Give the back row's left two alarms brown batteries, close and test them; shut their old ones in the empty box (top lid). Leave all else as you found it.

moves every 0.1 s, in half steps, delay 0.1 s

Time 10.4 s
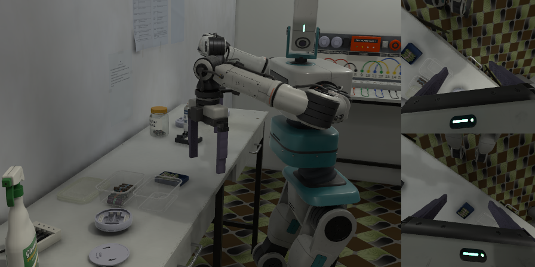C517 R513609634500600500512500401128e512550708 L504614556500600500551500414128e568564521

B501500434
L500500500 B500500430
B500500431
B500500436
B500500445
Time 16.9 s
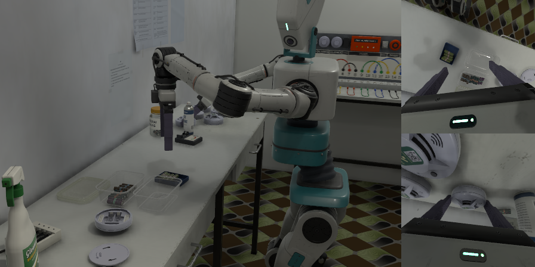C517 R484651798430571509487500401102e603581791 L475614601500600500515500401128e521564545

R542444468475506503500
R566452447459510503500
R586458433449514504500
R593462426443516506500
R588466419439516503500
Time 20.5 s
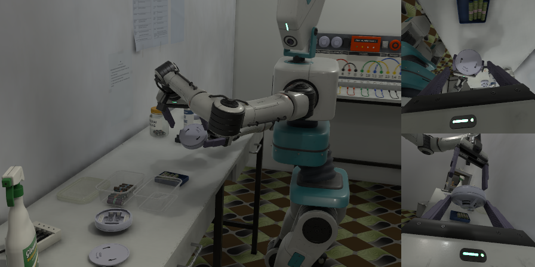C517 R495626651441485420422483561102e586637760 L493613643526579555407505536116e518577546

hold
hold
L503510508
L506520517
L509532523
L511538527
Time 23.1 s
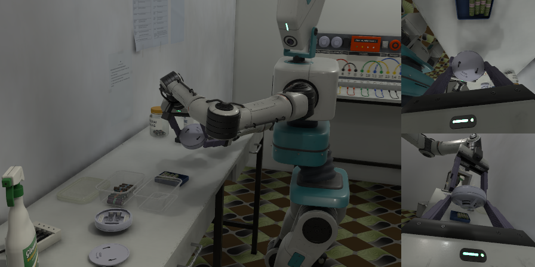C517 R496626650441485420422483560102e586637759 L496622650525580555406508532098e516581549

L498500500477430453500
L500500500474420445500
L500500500474418443500
L500498500476424447500
L500500500479432455500
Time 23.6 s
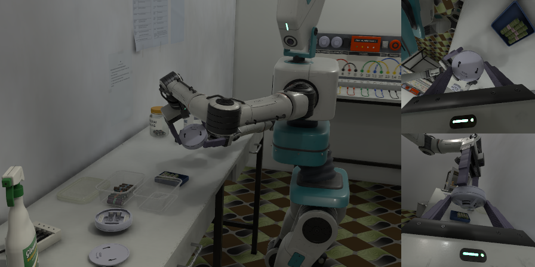C517 R495626651441485421422483561102e587638759 L496622650525580555420549466098e516577549

L500500500484450466500e502486498
L500498500489468477500
L498494498495484489500
L497490494498494498500
hold
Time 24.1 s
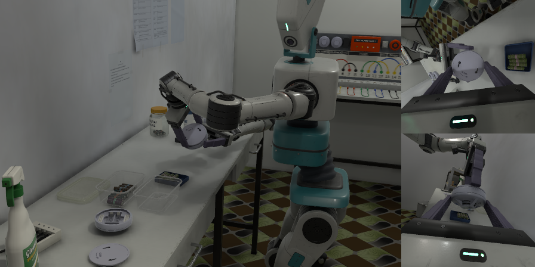C517 R495626651441485421422483561102e586638759 L496622650525580555456560433098e516575548

hold
hold
L499492494
L495482487
L489466477
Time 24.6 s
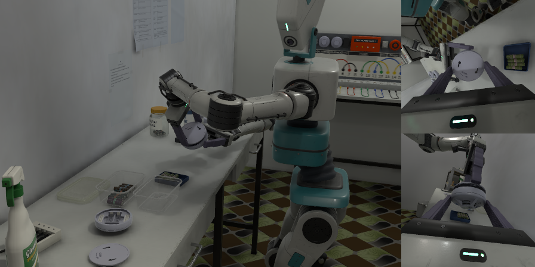C517 R496626650441485420422483561102e586637759 L495620648525580555457560432098e517574548

L483454468
L484446462
L480444466
L468448480496502502500
L456454501489502505500
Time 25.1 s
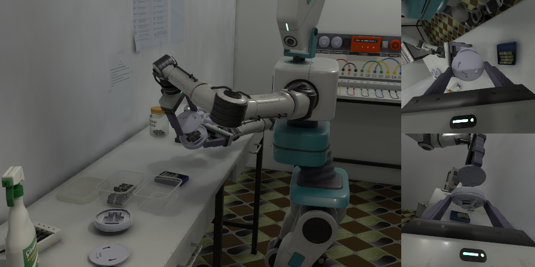C517 R496626650441485420422483561102e586637759 L490607640525580555457559432098e519571545

L440470529483502508500e456458569
L430488546479502512500
L434526547476502513500
L443564538474502515500
L455594527474502515500
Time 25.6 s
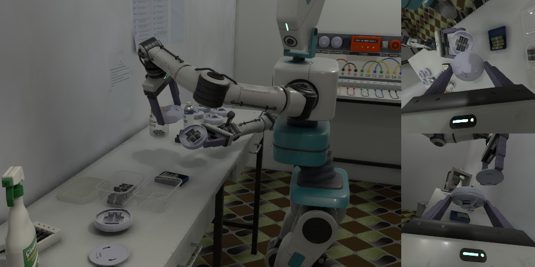C517 R496626651441485421422483561102e586638759 L474605648519590538450543424098e508563564

L463610522476502515500e478516550
L466618518476502515500e480518550
L466616518476502515500
L468614518474502513500
L468612518474502513500
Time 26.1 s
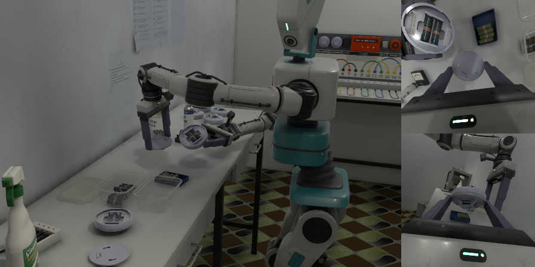C517 R496626650441485420422483561102e586637759 L464635654508599515445517418098e502568580

L472598515479504512500
L481578512485502510500e494524550
L489550507
L496528502498500504518
hold
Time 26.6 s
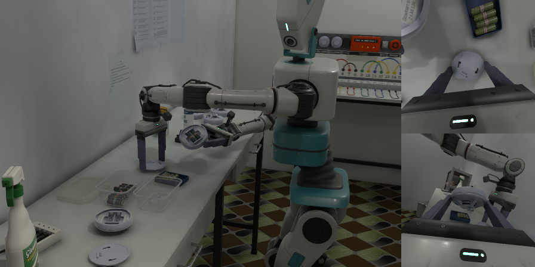C517 R496626651441485420422483561102e586638759 L459656657500600500443500418098e499575595

L500502500
hold
hold
hold
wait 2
L500490500
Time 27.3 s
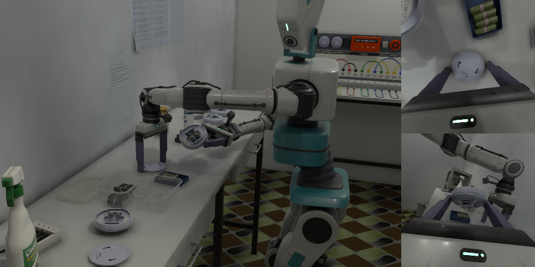C517 R496626651441485420422483561102e586638759 L458656657500600500443500418116e499576595

L500478500
L500458500
L502442498502500498460
L506432499508502499460
L514428498516504502460e508466451
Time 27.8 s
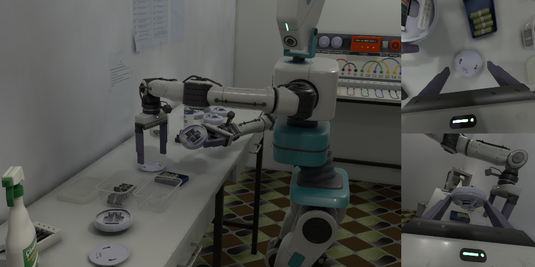C517 R496626651441485420422483561102e586638759 L459646657500600502443502418116e499572593

L527424495528508503460e516470415
L535420492540510504460
L543420491548512505461
L547418491551514508500
R500498500 L551424490553514510500
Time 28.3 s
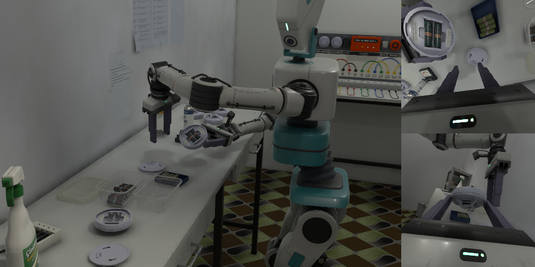C517 R496626650441485420422483560102e586637759 L468625655496594535435524428048e505567570

L556438488555514510500
L562462483555512512500
L569484480553510512500
L569502478549510512500
L563510479543510511500
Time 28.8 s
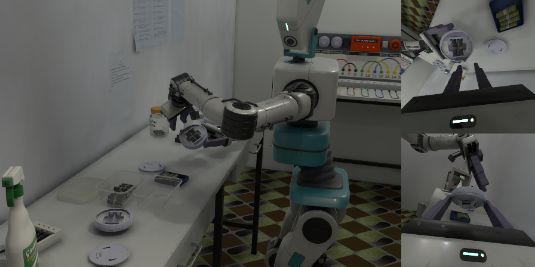C517 R496626650441485420422483560102e586637760 L484613651492565576424545454037e526578538

L544510483531506508500
L525506489520502504500
L511504495
L504504500502502500500
hold
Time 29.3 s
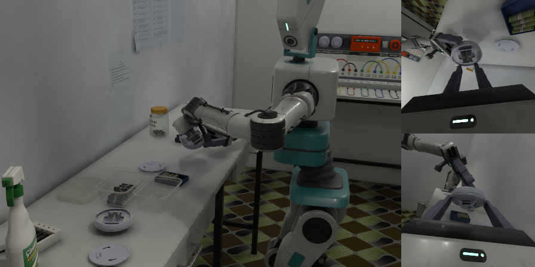C517 R496626651441485420422483561102e586637759 L493615648492547588420549466037e542581527

hold
hold
L502500498
hold
hold
hold
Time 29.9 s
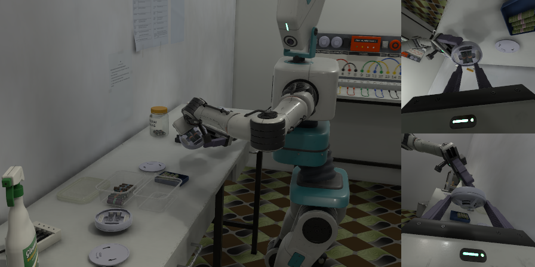C517 R496626650441485420422483561102e586637759 L493615648492547588419549467037e542581527

L501508506
L505516511
L510526515
L510528517498498502500
L508524515
L507516511500500500489
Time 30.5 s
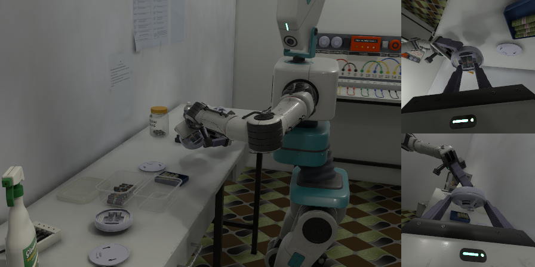C517 R496626650441485420422483561102e586637759 L495620651492548587419548466037e541582528

L504508504
L500504502
hold
hold
hold
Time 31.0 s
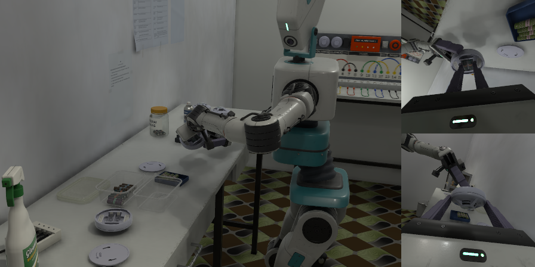C517 R496626651441486420422483561102e586637760 L495622652492548587419548466028e540583529

hold
L502504502
L504508504500500500503
L505512507
L507514509
L501510506
L502508504
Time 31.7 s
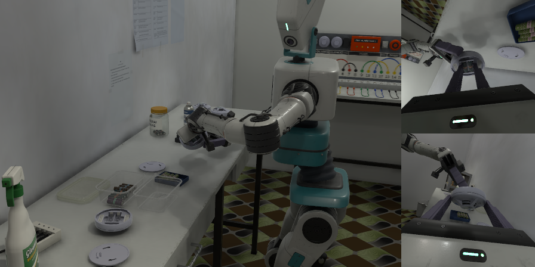C517 R496627651441486420422483561102e587637760 L496624653491547588419548466031e539583529

hold
hold
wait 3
L502504502498500500493
L502502502
hold
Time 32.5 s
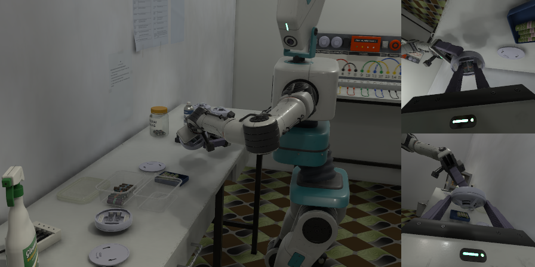C517 R495627651441486421422483561102e587637760 L496624653492548587419548466031e539584529

L502502502500500502500
hold
L500502502
L500498500
L498492496500500500505
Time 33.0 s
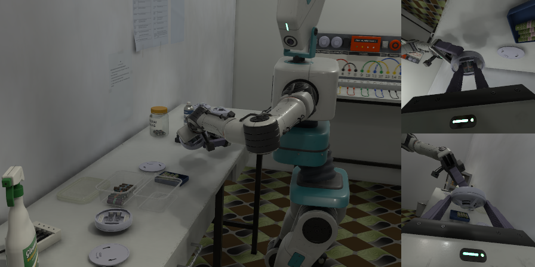C517 R495627651441486421423483561102e587637760 L496624653491548587419548466029e539583529

L497486492
L493482489500500500500
L491478487
L490476485500498500529
L486470480499496494500
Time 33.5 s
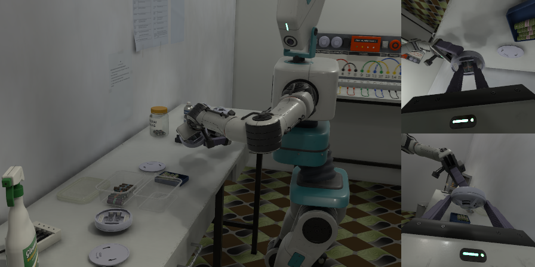C517 R496624649442484420422483561102e586638759 L496621651493549587420549466029e540583529

L484470478496492483500
L491482487490484463500e487486505
L498494496484476442500e470486515
L500500498479470433500
L502504498476466429500
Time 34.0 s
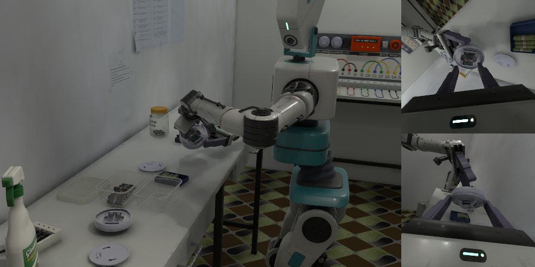C517 R496626651441485420422483561102e587637759 L494617647499560580452570447058e536579531

L502502498474462429500
Re500502500 L502502498470460430500e454480535
L502502498467458432500
L502502498467456436500
L504502498468458444500
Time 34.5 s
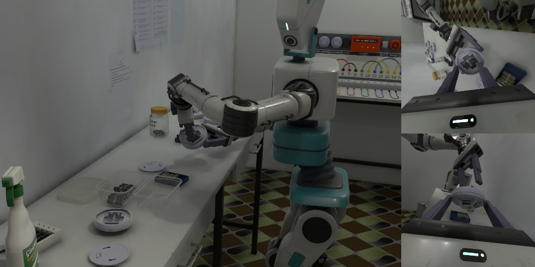C517 R496626651441485420422483561102e587637759 L494617647514574566516564425058e526576538

L504500496469462452500
L502500498478472465500e479478526
L502502498486482478500
L500500498493492491500
L500498500498498498500
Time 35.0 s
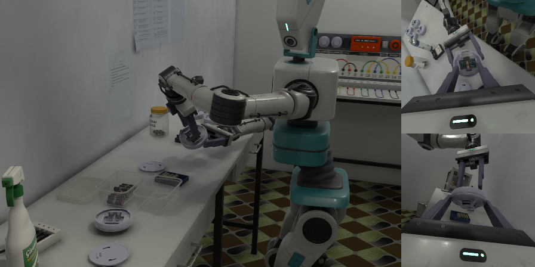C517 R495626651441485420422483561102e586638759 L495617646525580555554536423058e518571546

hold
hold
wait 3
L507504509500500498500
L516508516502502496500
L520514520503502494500
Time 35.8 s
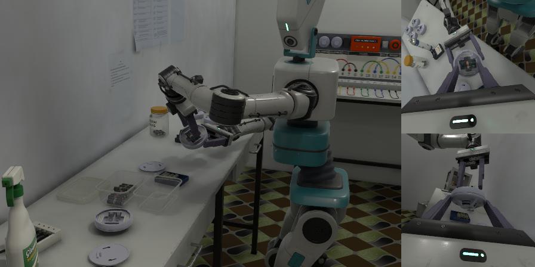C517 R496626650441485420422483561102e586638759 L495617647525580555554535424058e518571547

L518516522503500494500
L512516517
L507512511502502500500
L502508504
L502504502500500500460
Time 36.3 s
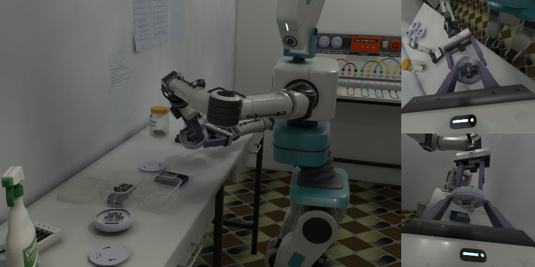C517 R495626651441485420422483561102e586638759 L499621652528578556554535424058e516573548

L500502500498500500460
L500502500500500500460
L500502500500500500460
L502502500500500500490
L502502500500500500490
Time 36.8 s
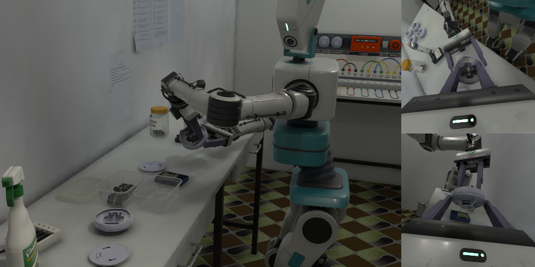C517 R496626651441486420422483561102e586637760 L499621652528578556554535424047e516573548

L502502500500500500490
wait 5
L498496496
L497488492
L493482487
L492478483
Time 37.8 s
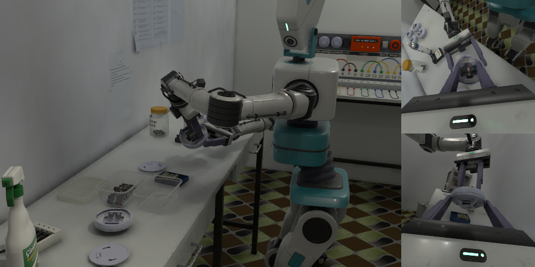C517 R496625650442485420422483560102e586638759 L499620651529578556554535424047e517573548

L490474483
L492476485
L492476485
L492480481498502502500
L487494458495508509500
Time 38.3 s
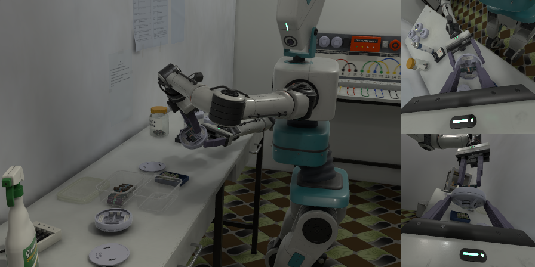C517 R496626651441485420422483561102e586638759 L497614647528578556554535424047e518571547

L476510431490518519500
L467530402485528528500e523496476
L463546385478538536500e527496473
L464554377476542538500
L462556375474544535500
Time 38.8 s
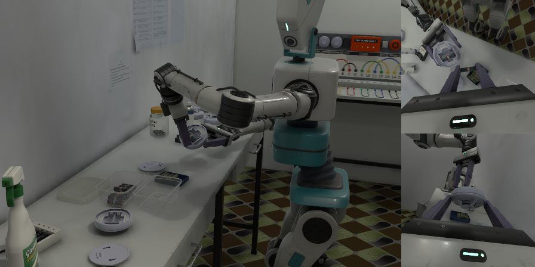C517 R496626651441485420422483561102e586638759 L489620623520590539525534409047e523571541

L462556375470546531500
L462554377469546529500
L463550383469544525500
L466544395474538519500
L474530425478528514500
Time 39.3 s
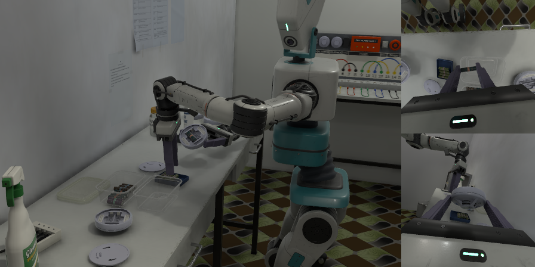C517 R496626651441485420422483561102e586638759 L479635590505600509479510403047e531574534

L485518454485518508500e511496493
L494508479493510505500
hold
L500502500
hold
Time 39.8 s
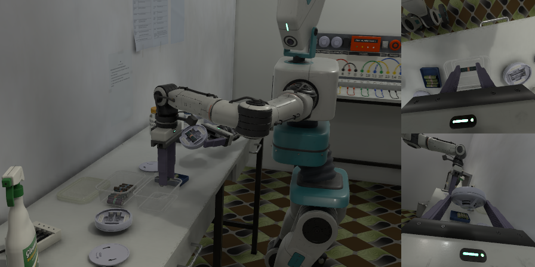C517 R496626650441485420422483561102e586638759 L477638581499600500467500406047e534574532

hold
L500500500
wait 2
L502518502
L504538502
L504556502
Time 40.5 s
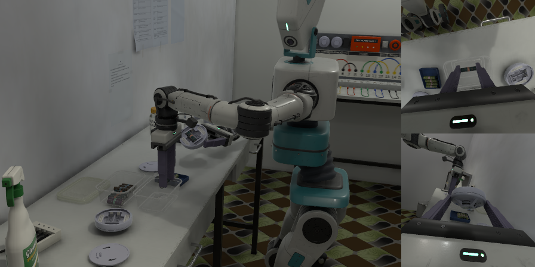C517 R496626651441485420422483561102e586638759 L477641582500600500467500405047e534575532

L502564502
L502556502500500500500
L504540500
L510520497
L517506494
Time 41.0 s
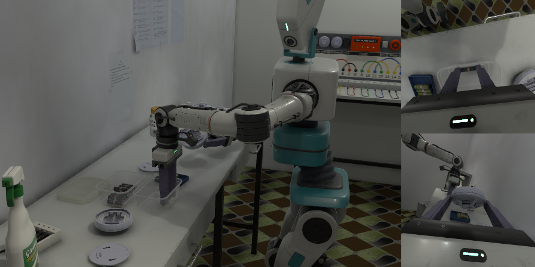C517 R495626651441485420422483561102e586638759 L478655582500600500467500406047e533578533

L519502492
L517500494500500498510
hold
hold
L500500500
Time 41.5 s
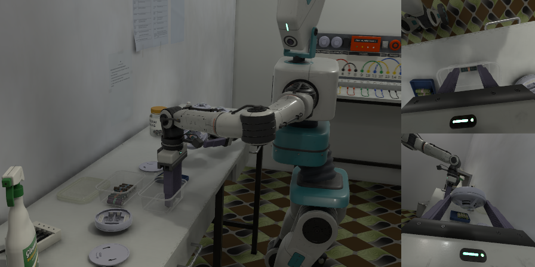C517 R496626651441485420422483561102e586638759 L481655580500600500467500405057e537578530

hold
hold
L500500500
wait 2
L500488500
L500474500
L500452500
L501436506500498500500
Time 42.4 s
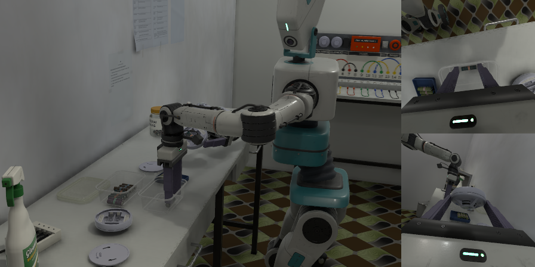C517 R496626650441485420422483561102e586638759 L481651580500600500467500405057e537578530

L505432525506490497500
L509436549513482493500
L513446582519470488500e471480521
L520456611526460481500
L522458625529454477500
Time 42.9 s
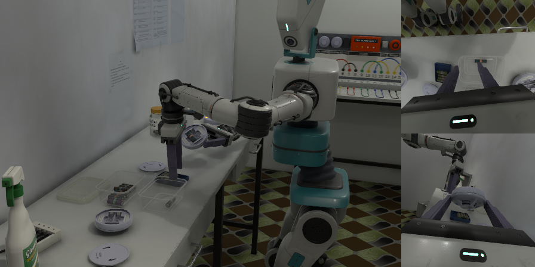C517 R496626650441485420422483561102e586638759 L484634594505599512485513402057e534574532

L524460629529452473500
L523460633528454469500
L523460631528456467500
L522460625526458467500e466492534
L520462611522462468500
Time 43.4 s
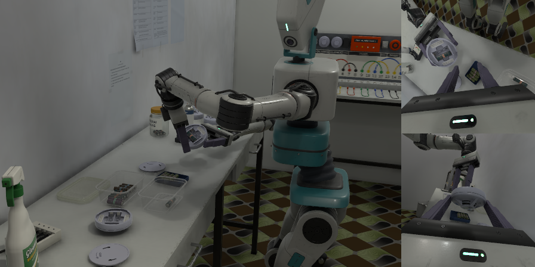C517 R495626651441485420422483561102e586638759 L490623630520589542533534412057e523573541

L513472580515472476500
L507486547510484485500
L503494523507494493500
L501498506504498498500
hold
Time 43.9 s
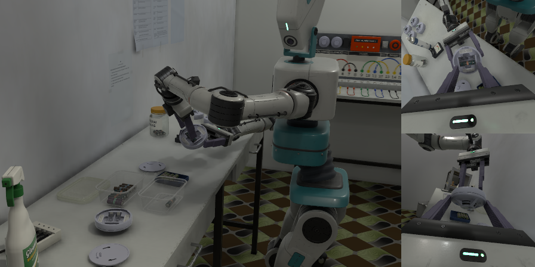C517 R496626650441485420422483561102e586637759 L492618645525580554553535423057e518572547

L500500500
hold
hold
hold
L505508507
L511516513
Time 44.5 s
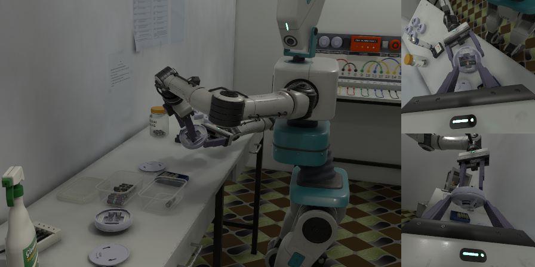C517 R496626650441485420422483561102e586637759 L492618645525580555553536423057e518572547

L512522519498498498500
L510524519
L508522515
L505514511
L502506504
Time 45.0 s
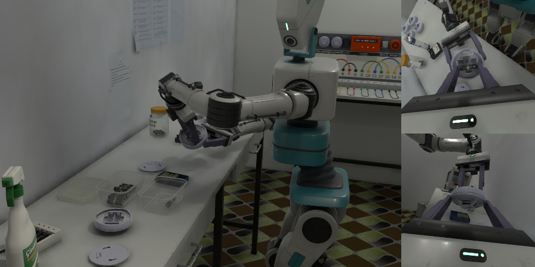C517 R496626651441485420422483561102e586637759 L495624650525580554554535424057e516574548

L502502502500500500460
L500502502500500500460
L500502502500500500460
L500502500500500500460
L502502500500500500490
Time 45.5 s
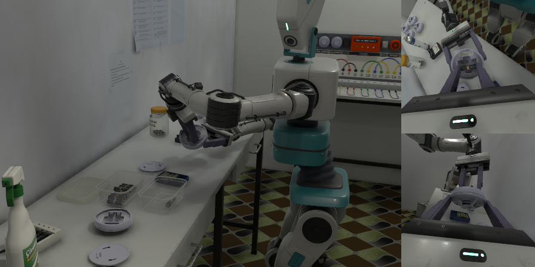C517 R495626651441486421422483561102e587637759 L495624650525580554554535424047e516574549

L502502500500500500490
L500502502500500500490
L500502502
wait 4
L498494496
L497488492
L493482487
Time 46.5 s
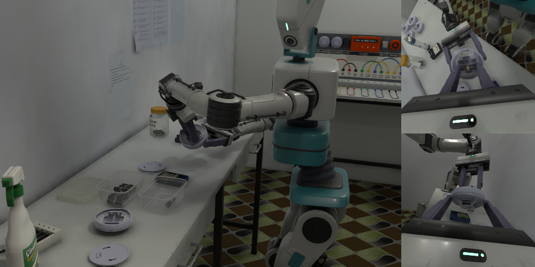C517 R496626650441485420422483561102e587637759 L495623650525580554554535424047e516574548

L492478485
L492476483
L490474483
L490474483
L492480481500502502500e507486495
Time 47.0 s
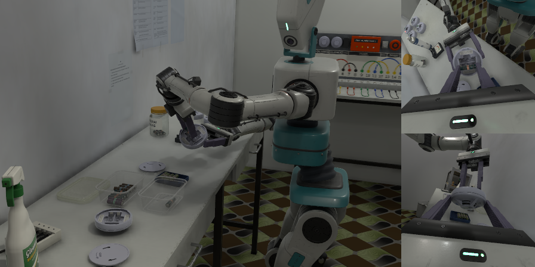C517 R496626650441485420422483561102e586637759 L493618646525580554554535424047e517573547

L484490464495508509500
L472502441490518517500
L460524413483530526500
L451544396478538534500
L448552387476542534500
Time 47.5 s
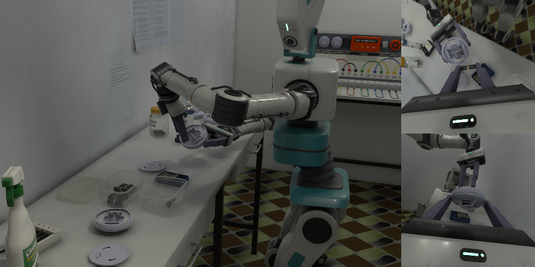C517 R496626651441485420422483561102e586638759 L486619630520588543535535413047e520571545

L447550385474546533500e514502485
L447550385470548531500e509498491
L446548387469548527500e509500491
L450544394471544523500
L456538406474540519500
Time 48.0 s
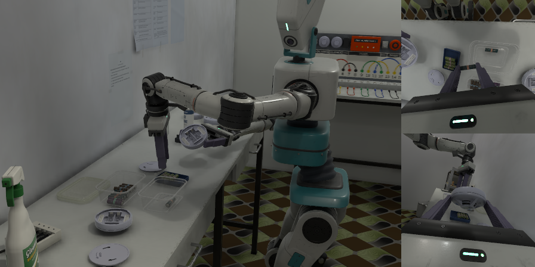C517 R496626651441485420422483561102e586637759 L472633599507599514487514402047e523572541

L469528432480528514500
L480516460487518507500
L492508483494508503500
L496502496
L500500500
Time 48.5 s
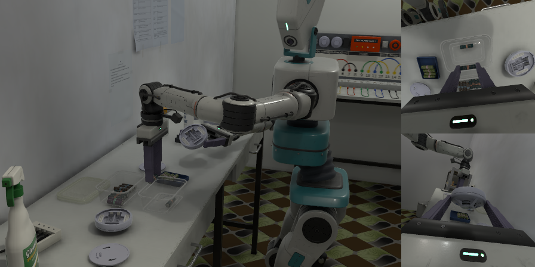C517 R495626651441485420422483561102e587637759 L466638586500600500467500405047e525573539

L500500500500500500500
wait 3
L502520500
L502542498
L502560498
L500566498
